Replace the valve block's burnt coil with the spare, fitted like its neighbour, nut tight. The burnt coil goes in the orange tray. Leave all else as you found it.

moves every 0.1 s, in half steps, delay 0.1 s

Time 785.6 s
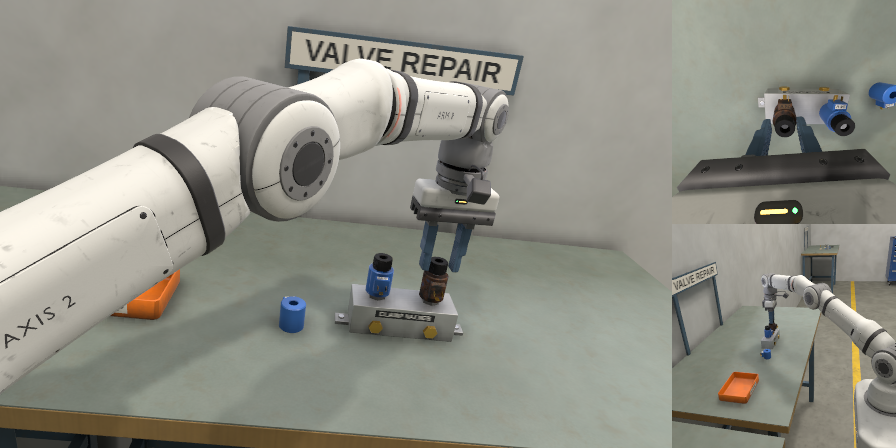C523 R549585420500600500400500499036e488528349

R500500500498616500500
R500498498500618500500
R498500500500618500500
R500500500500616502500
R500500500498616502500
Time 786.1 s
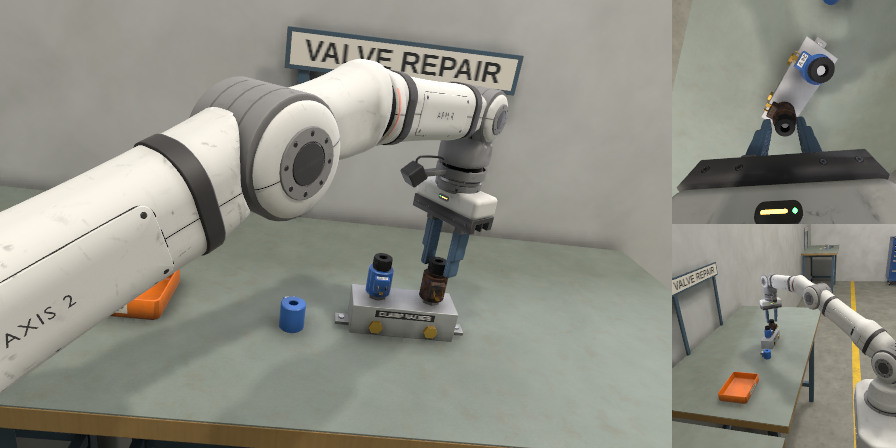C523 R548585421500600500450500586036e488528350

R500500500498616500500
R500500500498616500500
R500498500500616500500
R500500500500618502500
R500500500500618500500
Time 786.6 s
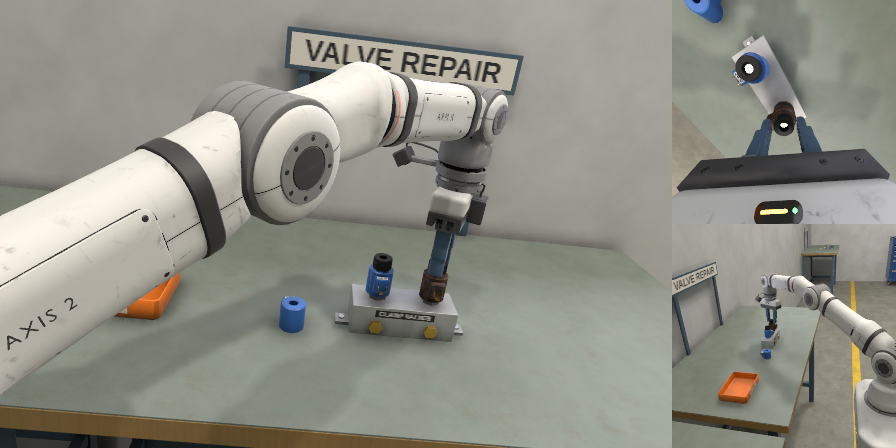C523 R549586421500600500549500587036e488529350

R500500500498616500500
R500498500498616500500
R500500500500616502500
R500498500500616500500
R500498498498610500464
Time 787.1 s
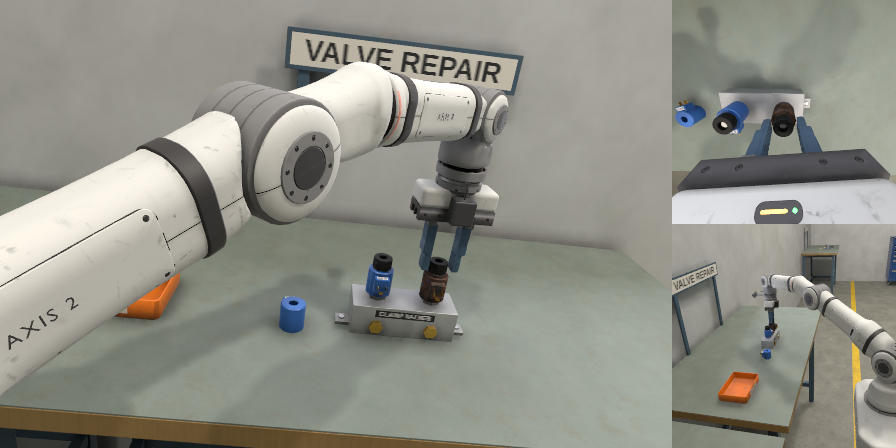C523 R549585421500600500600500501036e488529350

R500500500498572500500
R500502500500532500500
hold
hold
hold
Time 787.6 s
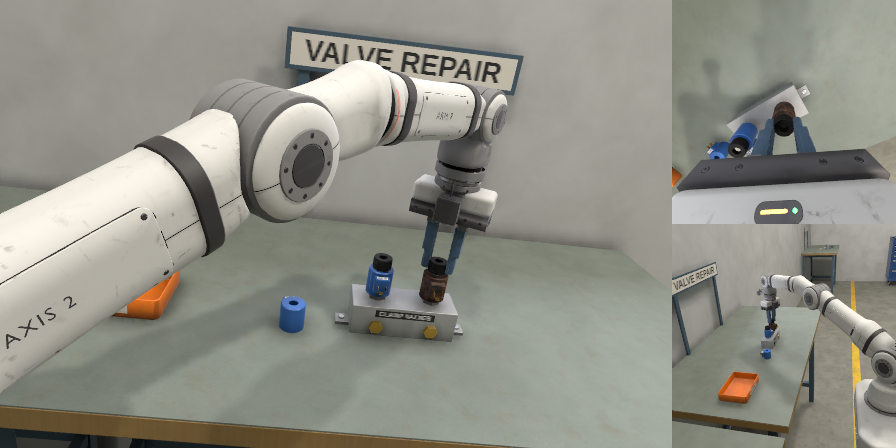C523 R548585421500600500591500458026e488528350

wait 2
R502500498500466500500
R502500498500430500500
R502500498502402500500
R502500498502388500500
R502500498502382500500
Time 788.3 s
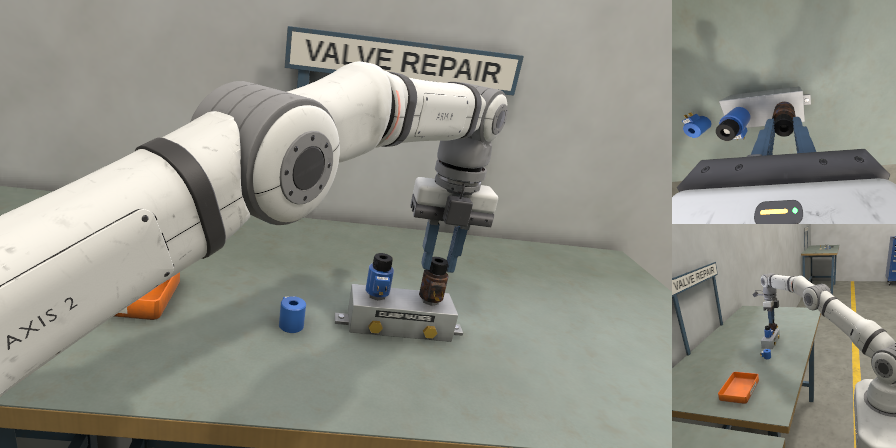C523 R548585421500600500600500508026e488529350

R502500498502382500500
R502500498502382498500
R502500498502382498500
R502500498502380500500
R502500498502380500500
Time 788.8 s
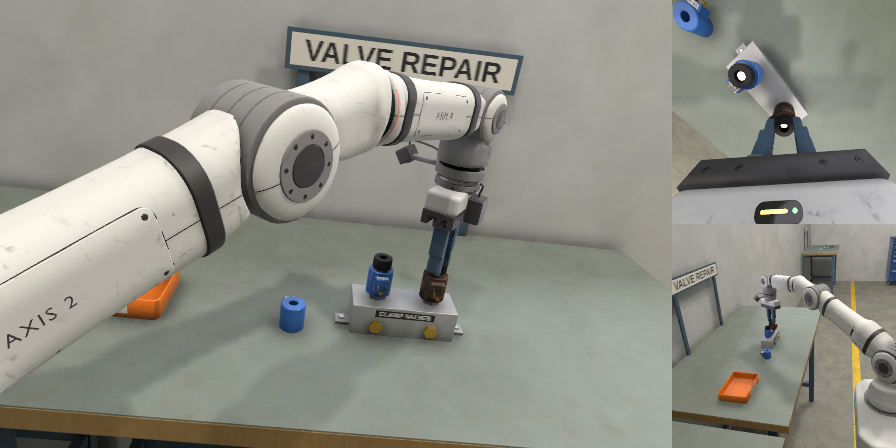C523 R548585421500600500544500590026e488528350

R502500498502382500500
R502500498502382498500
R502500498504380501500
R502500498502380500500
R502498498502382500500
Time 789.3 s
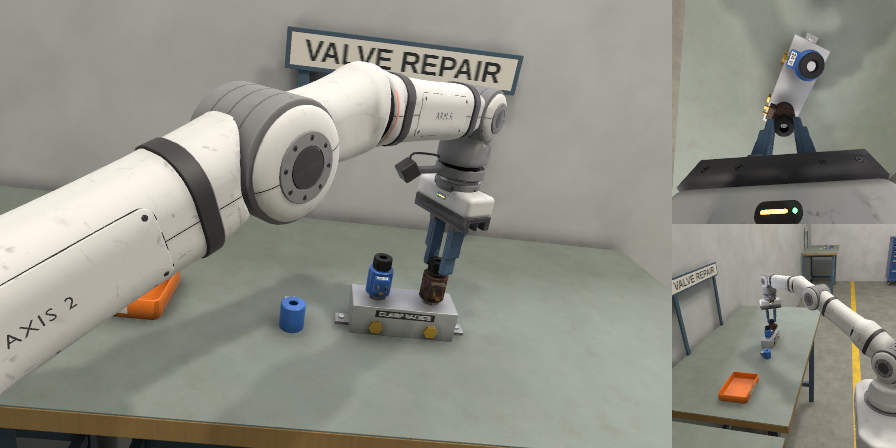C523 R548585421500600500444501583026e488529350

R502498498502382500500
R502498498502380500500
R502498498504380501500
R502498498504382501500
R502498498502382500500
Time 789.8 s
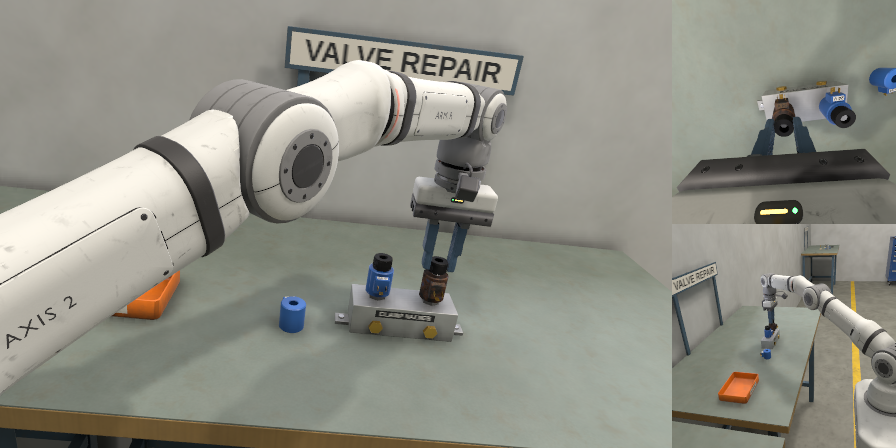C523 R548585421500600500400500493026e488528350

R502498498500382500500
R502498498502380500500
R502498498502380500500
R502498498502382498500
R502498498502382498500
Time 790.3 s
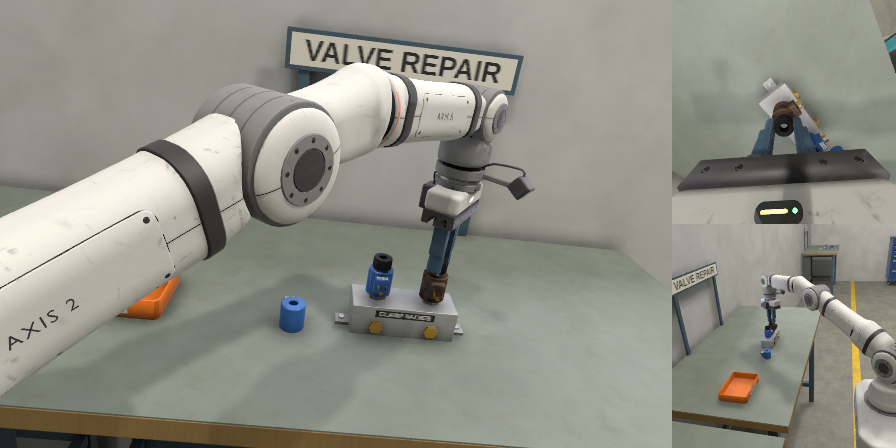C523 R548585421500600499456499410026e488529350

R502498498502380500500
R502498498502380500500
R502498498504388501500
R502498498504428501500
R502498498502470500500
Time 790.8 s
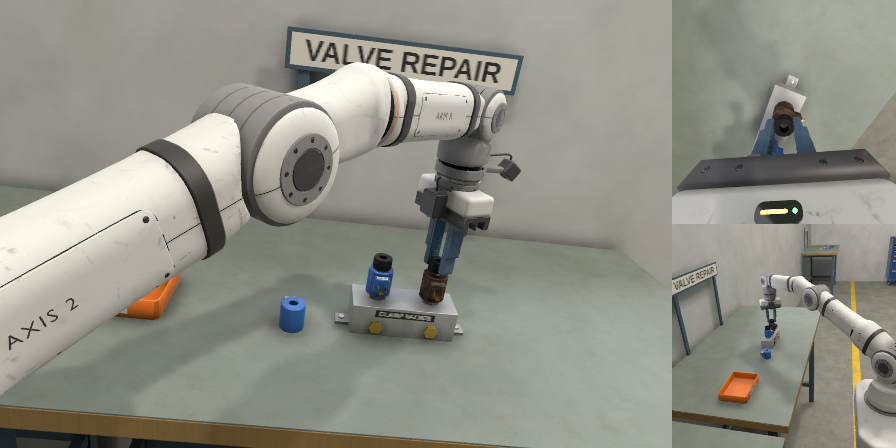C523 R548585421500600499552499414026e488529350

hold
hold
R500500500500500500500
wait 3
R502500498500504500510
R502498498502510500500
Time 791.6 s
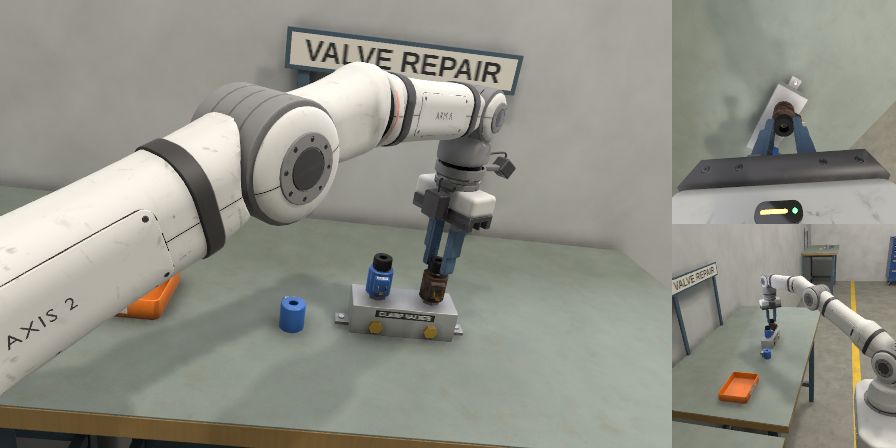C523 R548585421500600499556499417026e488529350

R502498498502532500500
R500498500500556500500
R500500500498580500500
R500502500498594500500
R500500500500602500500
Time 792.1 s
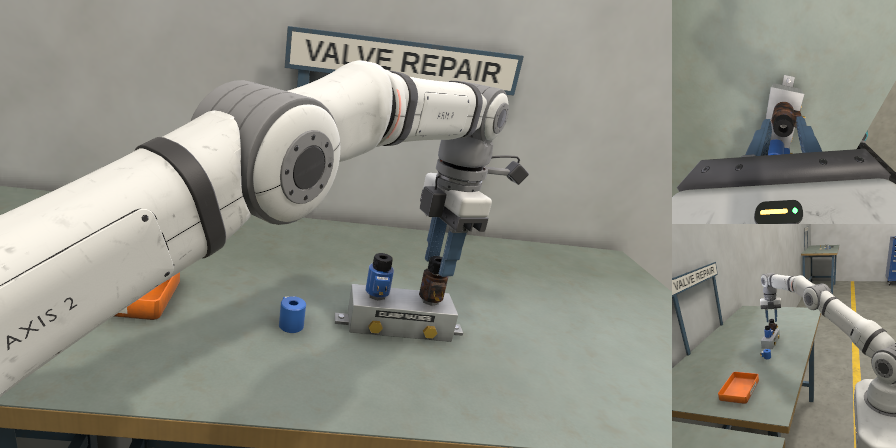C523 R549585421500600500522500402036e488529350

R500498500500604502500
R500500500500604502500
R500500498498604500500
R498498498498604500500
R498498500498604500500
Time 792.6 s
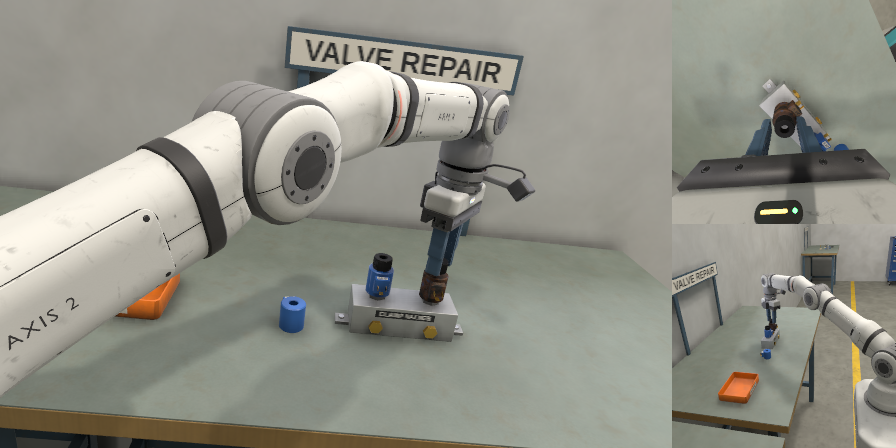C523 R549585421500600500435500424036e488528350

R500500500500604502500
R500500500500604502500
R500500498498604500500
R500500500498604500500
R500500500498604500500
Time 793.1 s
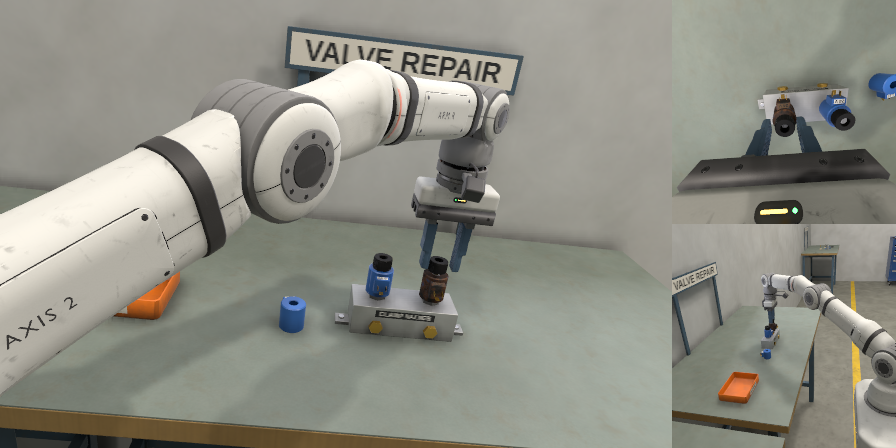C523 R549585420500600500400500507036e488528350

R500500500500604502500
R500500500500604502500
R500500500500598500464
R500498500498566500500
R500498500500528500500
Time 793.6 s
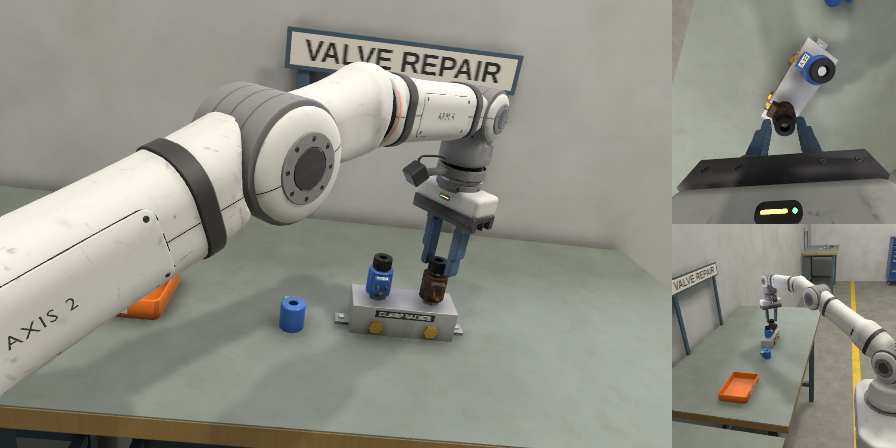C523 R549585421500600500445500584035e488528350

R502500498500506500500
hold
hold
hold
hold
R502500498500466500500
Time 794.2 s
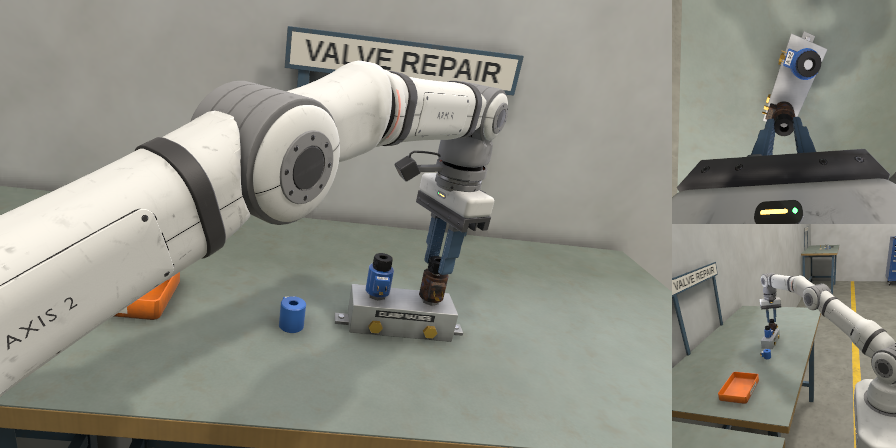C523 R548585421500600500456500590026e488529350

R502500498500432500500
R500500498500408498500
R500500498502400498500
R500500498502394500500
R500500498502394500500
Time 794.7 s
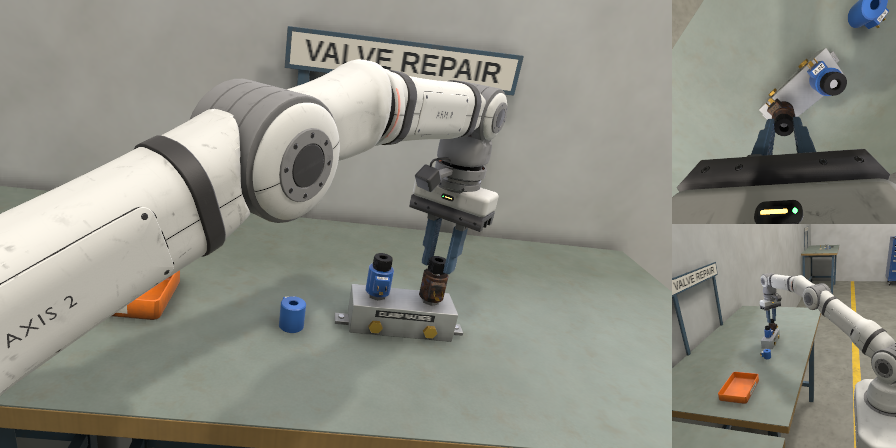C523 R548585421500600500415500552026e488528350

R500500498502394500500
R500500498502394500500
R502500498502394500500
R502500498502394500500
R502500498502394500500
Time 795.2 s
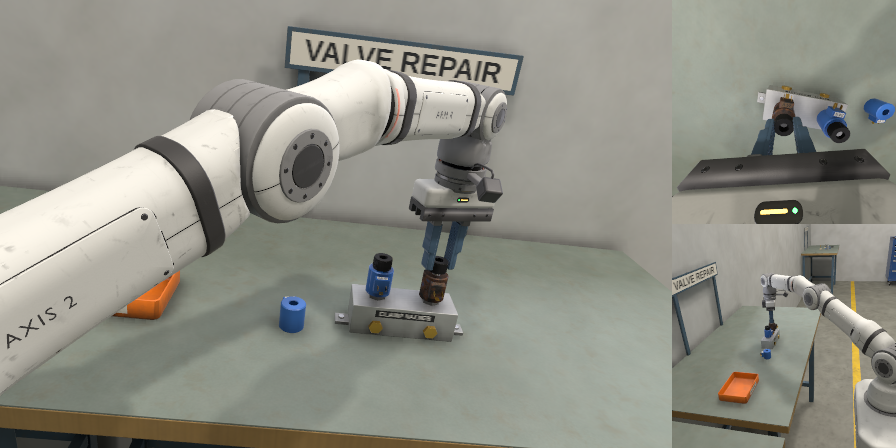C523 R548585421500600500407500462026e488529350

R502500498502394500500
R502498498502394500500
R502498498502394500500
R502496498502394498500
R502496498502394498500
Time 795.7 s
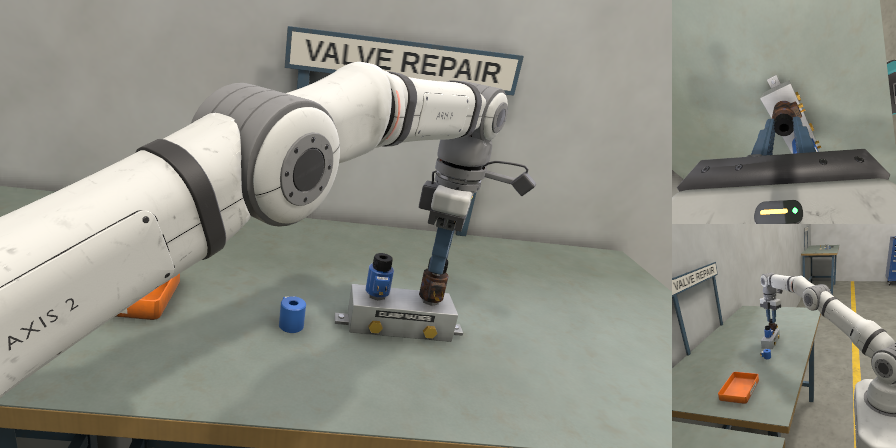C523 R548585421500600500475499403026e488529350

R500496498502394498500
R500498500500402500500
R500498500500438500500
R500500500500476500500
hold
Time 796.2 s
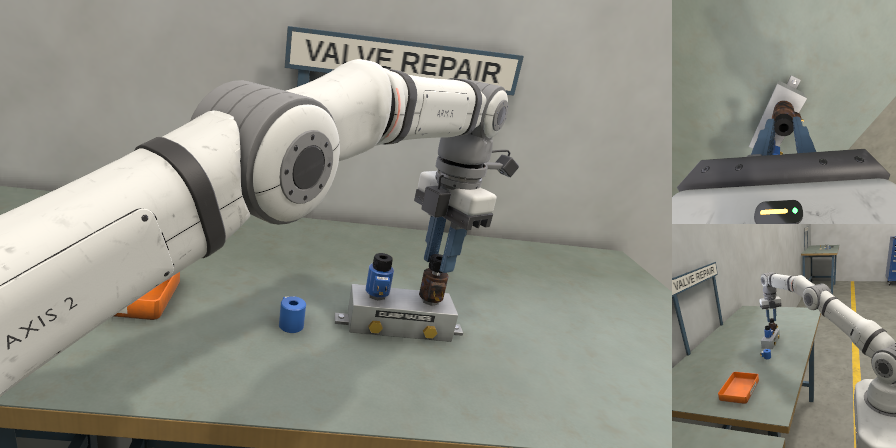C523 R548584421500600500555500416026e488529350

hold
R500492500
R500484500
R500480500
R501480496500502500500
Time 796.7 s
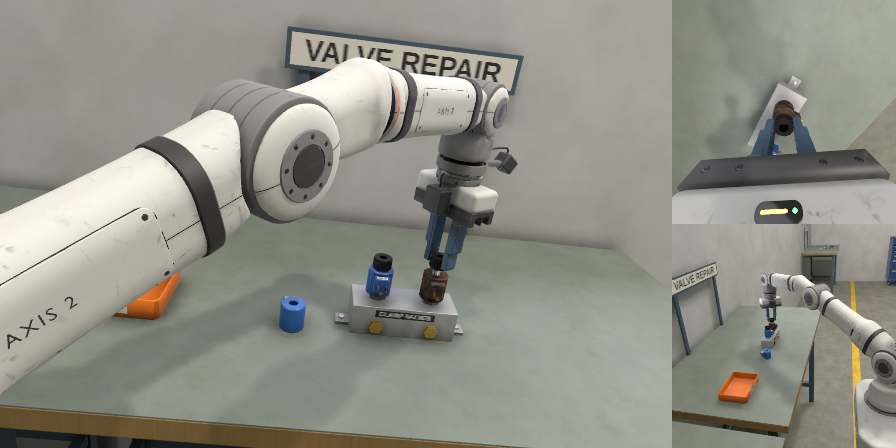C523 R548583421500600500556500417026e488528350

R507478485500514500500
R515476470500532500500
R525492452500560500500
R529516440500584500500
R529538438500598500500
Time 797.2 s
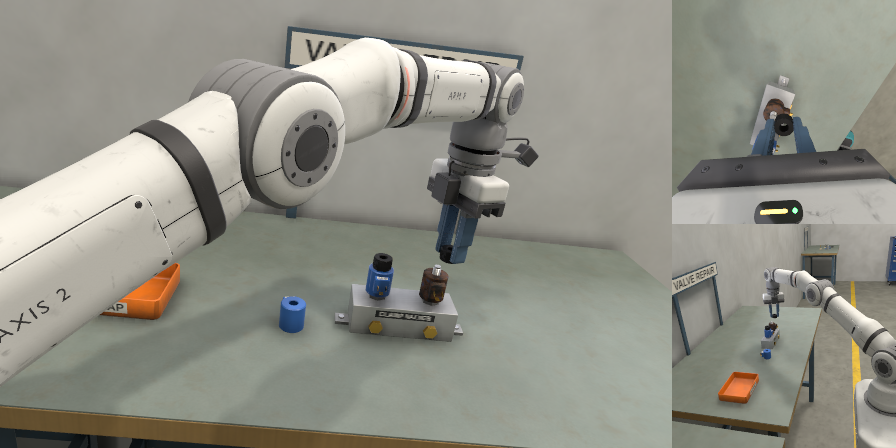C523 R551578415500600500536500407026e489523346

R529552442498602502500
R525566450498602502500
R521574459498602500500
R515576470498600500500
R510574479498592500500
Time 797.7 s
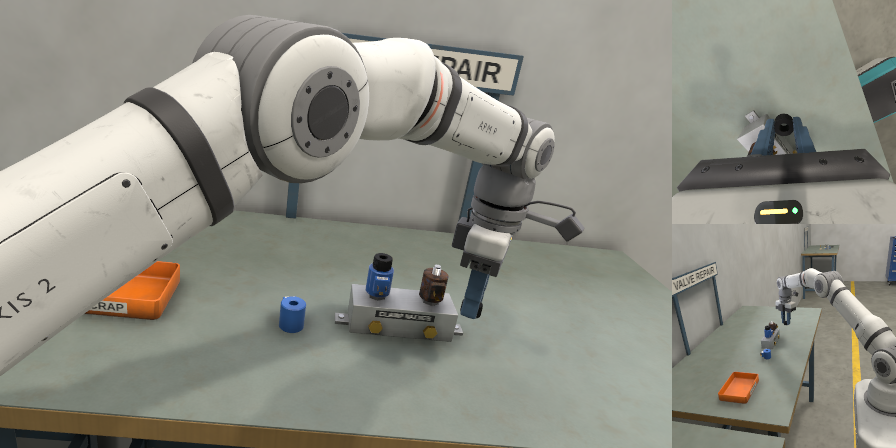C523 R558593401500600500449500414026e492516339

R504566489500566500500
R501552494500540500500
R500536498500518500500
R502526500
R500518500
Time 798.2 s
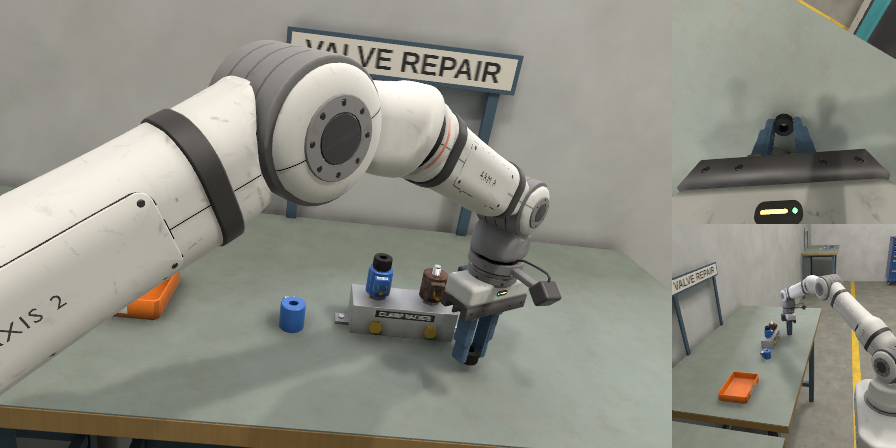C523 R560608398500600500413500451026e494520339

R500512500
R500506500
hold
hold
R500500500500500500511
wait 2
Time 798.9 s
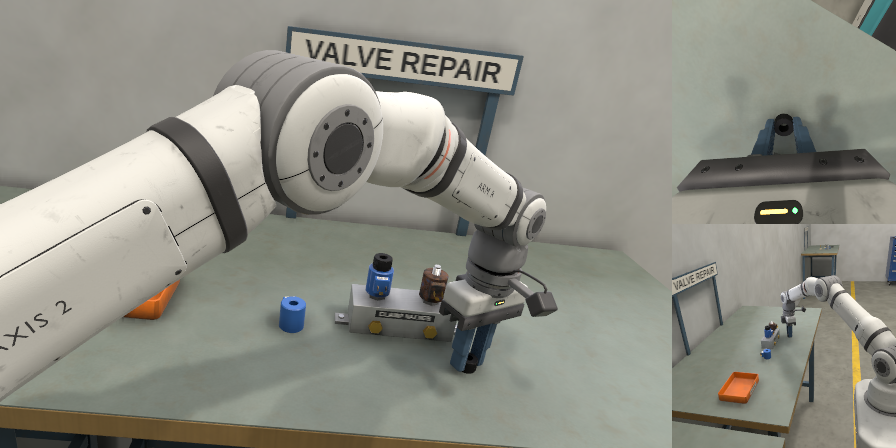C523 R560611398500600500413500451026e495521339

hold
hold
hold
R500488500
R500468500
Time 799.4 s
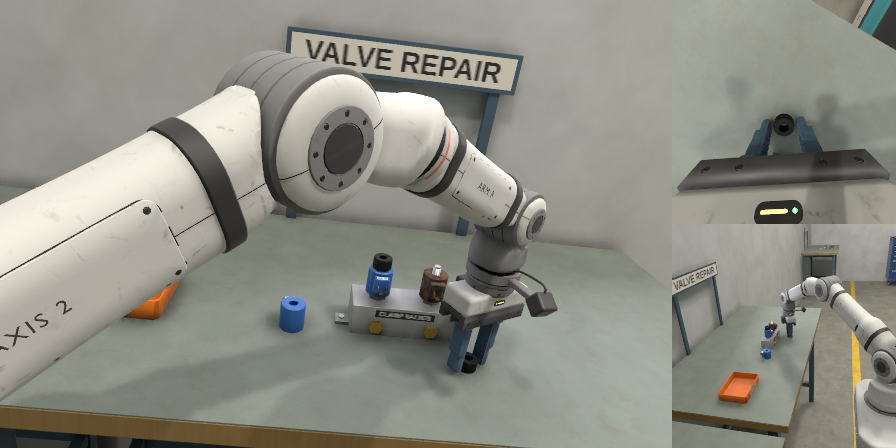C523 R560611398500600500413500451037e495521339

R495444505506510499519
R487426516514530499500
R476414532524550500500
R467406549534566502500
R459410560538570505500
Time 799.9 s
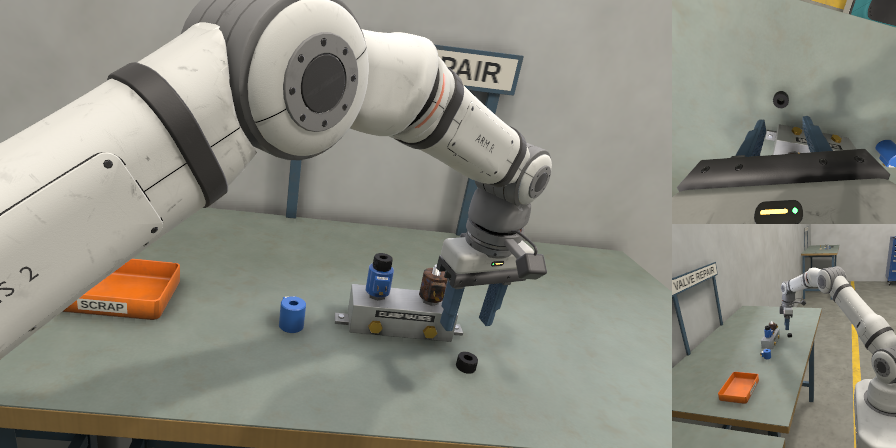C523 R556594403502599513403505475056e491511336

R457424561535564508500
R466454557527548509500
R480486543517528507500
R491504527508512503500
R496506511
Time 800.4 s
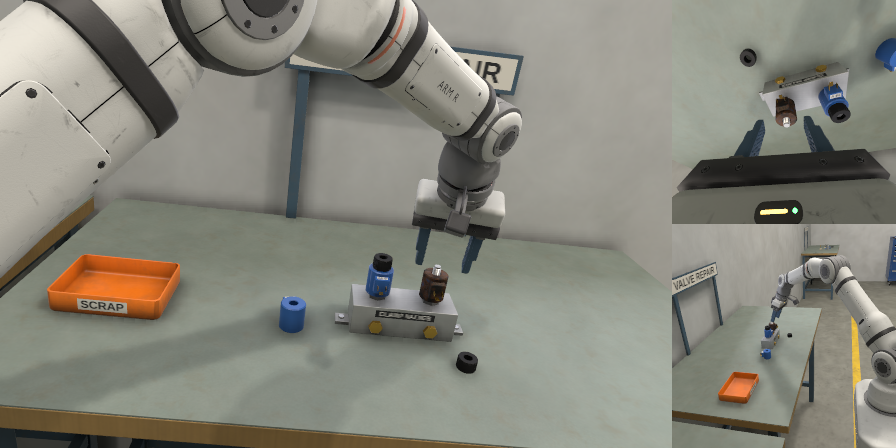C523 R548582417507594534402500519056e482499333

R500502502502500500500
hold
hold
hold
R501516506
R502534513
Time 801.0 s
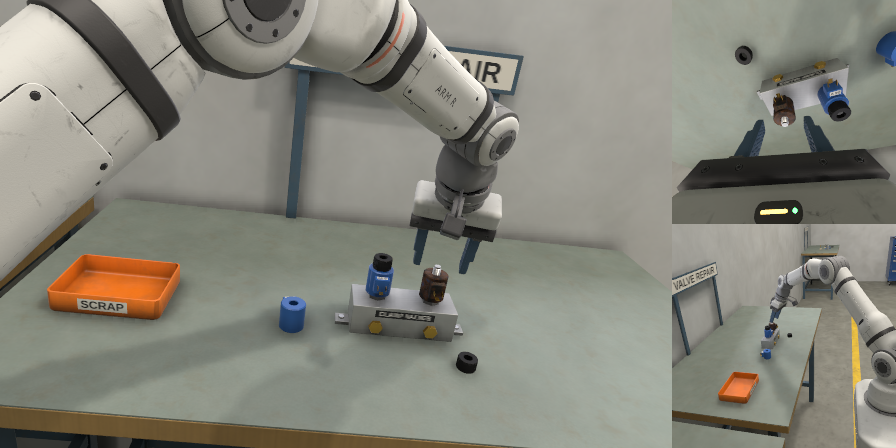C523 R548582417507593535402500519056e482500333

R503550519
R503552519
R503542515
R502528511
hold
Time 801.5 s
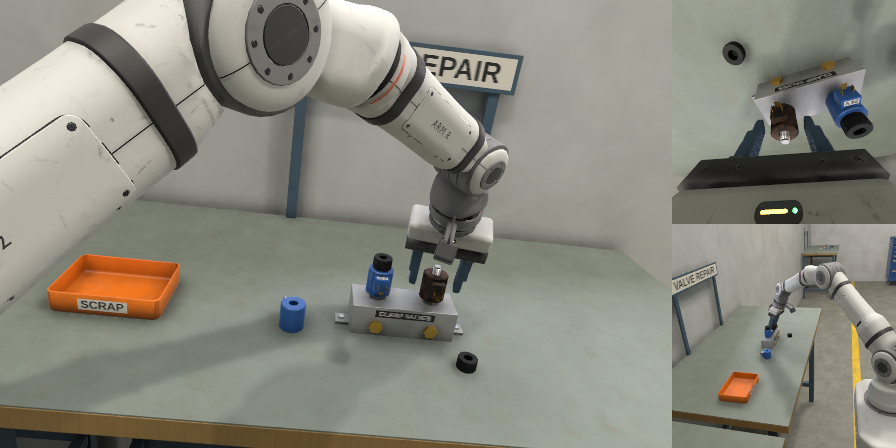C523 R548593421507593535402500519056e484506338

R500502502
hold
R500500500500500500460
R500500500500500500460
R498500498500500500460
hold
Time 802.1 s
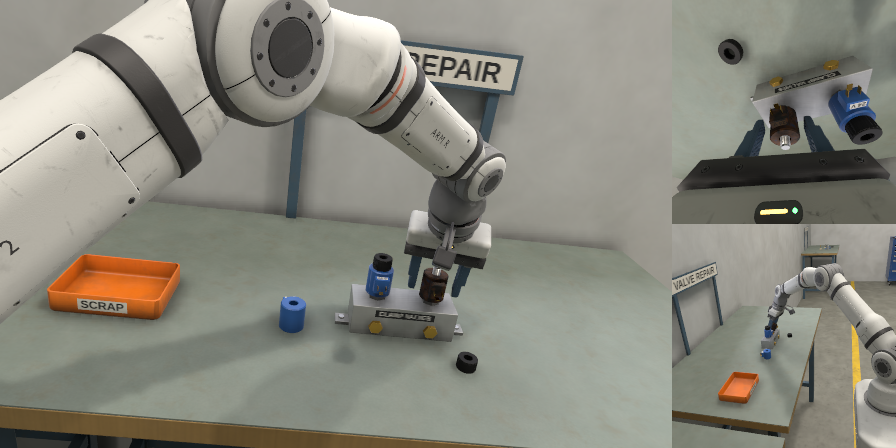C523 R549595422507593535402500519056e485507338

R500498500
R500498500500500500460
R500500500500500500460
hold
hold
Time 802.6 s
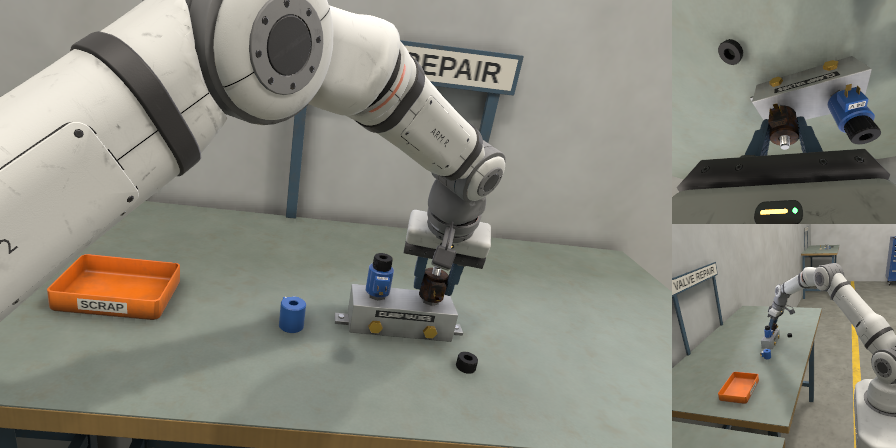C523 R548595422507593535402500519037e485507338

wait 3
R500486500
R500472500
R500452500
R500440500
R500436500
R494438499
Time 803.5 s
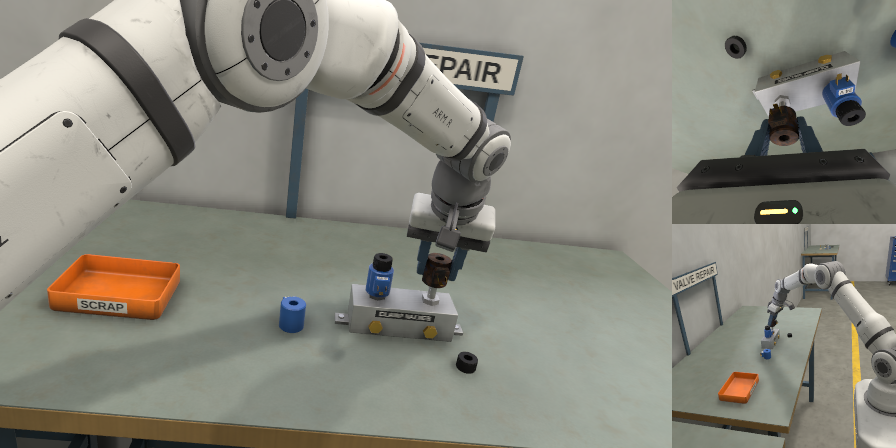C523 R548587422507593535402500519037e483504337

R472450499
R443464500
R406478502498496500500
R382488499498494500500
R368498499500494500500
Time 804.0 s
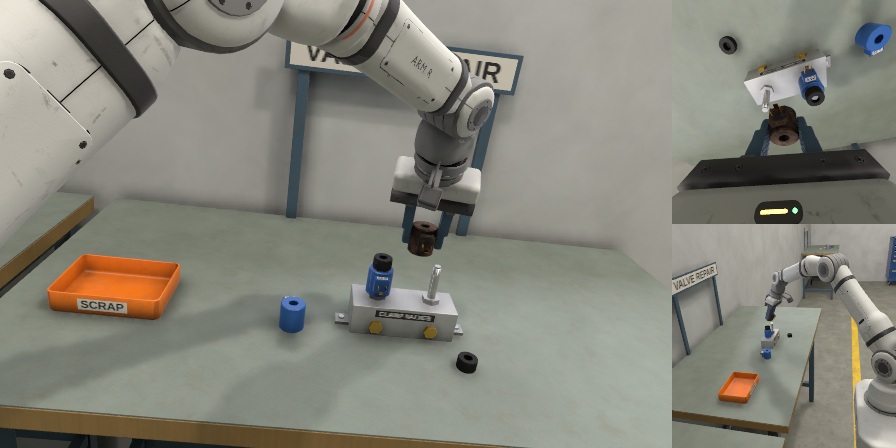C523 R538576422507593535402500518037e475495334

R364504498500494500500
R364510500500494502500
R366512501498492502500
R368514501
R366516499500494500500
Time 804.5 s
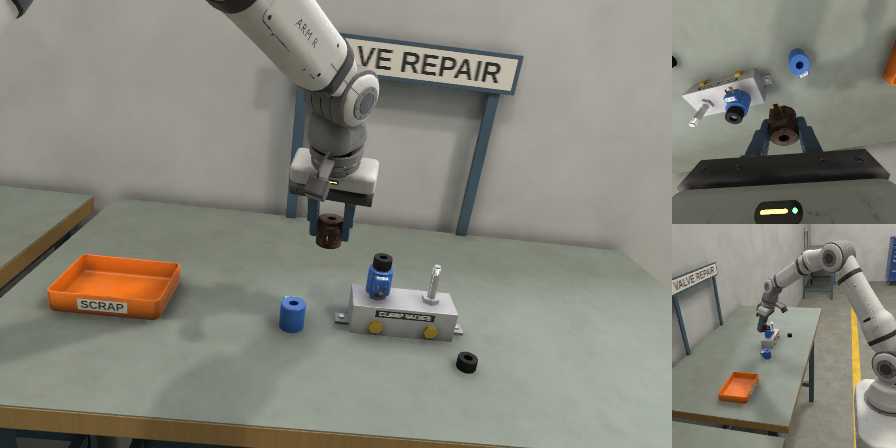C523 R503577422505594535401500513037e457483329

R366518499500492500500
R368520499500492502500
R368522501500494502500
R368524499500494502500
R368526499500492500500
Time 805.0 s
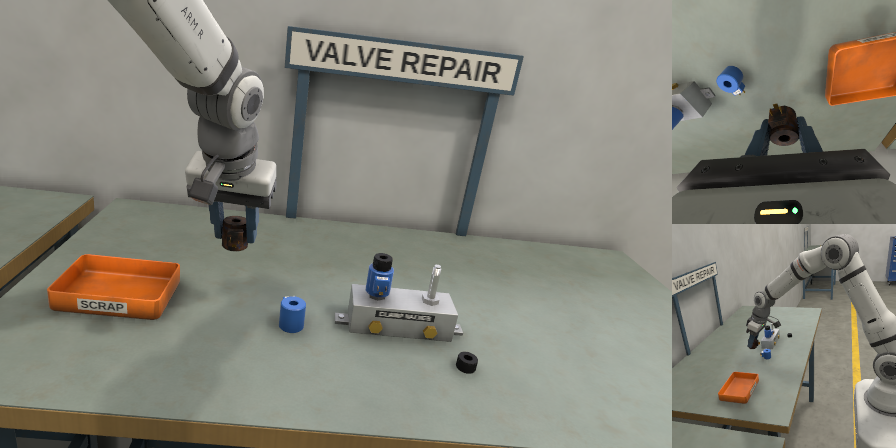C523 R468583423503594535400500507037e443478327

R372530500500492500500
R376536500500494500500
R386538500500496502500
R415538499500496502500
R449534499
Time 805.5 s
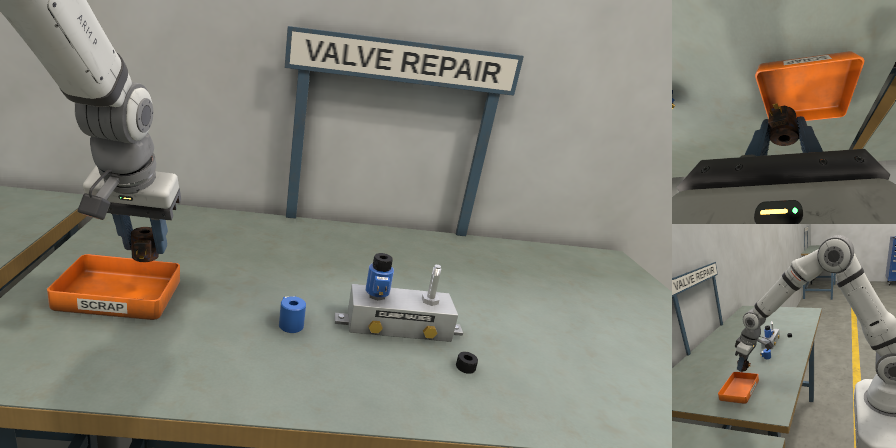C523 R435591423501594535400500501037e431478330

R478520500
hold
R500498500
hold
R500502500
